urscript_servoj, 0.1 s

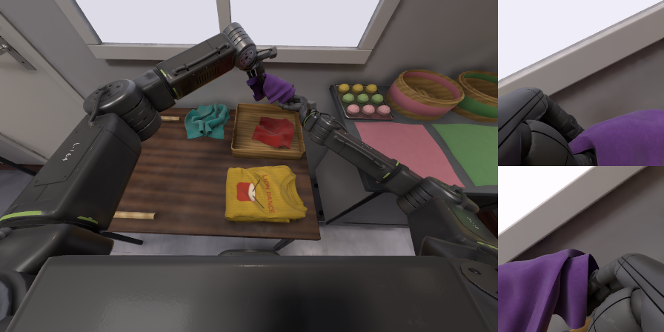R joints 44 44 -57 98 -3 -26 145, 649 -128 938, 51 83 -24, 85 -52 0, 24, tips 13 21 104, 18 58 105, 3 58 105, -10 58 102, -23 60 92. L joints 85 10 -79 63 56 -56 62, 693 -48 997, 8 -34 -94, -99 3 -10, 0, tips 15 -31 104, 19 -44 106, 4 -42 106, -11 -39 102, -23 -40 92. Torso joints 681. Base. Head 0 58. Camera 124 -1 1336, 53 0 -85, 0 -100 0
servoj([0.7613, 0.7749, -0.9985, 1.7106, -0.0491, -0.4582, 2.5276]) # right
rq_move(180) # right
set_thumb([0.013, 0.021, 0.104]) # right
set_index([0.018, 0.058, 0.105]) # right
set_middle([0.003, 0.058, 0.105]) # right
set_ring([-0.010, 0.058, 0.102]) # right
set_little([-0.023, 0.060, 0.092]) # right
servoj([1.4828, 0.1795, -1.3733, 1.0987, 0.9847, -0.9811, 1.0749]) # left
rq_move(255) # left
set_thumb([0.015, -0.031, 0.104]) # left
set_index([0.019, -0.044, 0.106]) # left
set_middle([0.004, -0.042, 0.106]) # left
set_ring([-0.011, -0.039, 0.102]) # left
set_little([-0.023, -0.040, 0.092]) # left
set_torso([0.681])
set_base([0.000, 0.000, 0.0000])
set_head([0.0017, 1.0109])

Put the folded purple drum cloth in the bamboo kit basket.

servoj([0.7672, 0.7783, -1.0025, 1.7146, -0.0451, -0.4616, 2.5288]) # right
rq_move(179) # right
set_thumb([0.015, -0.055, 0.093]) # left
set_index([0.016, -0.027, 0.098]) # left
set_middle([0.004, -0.034, 0.102]) # left
set_ring([-0.011, -0.038, 0.102]) # left
set_little([-0.023, -0.041, 0.092]) # left
set_base([0.000, 0.000, 0.0002])
set_head([0.0030, 1.0097])
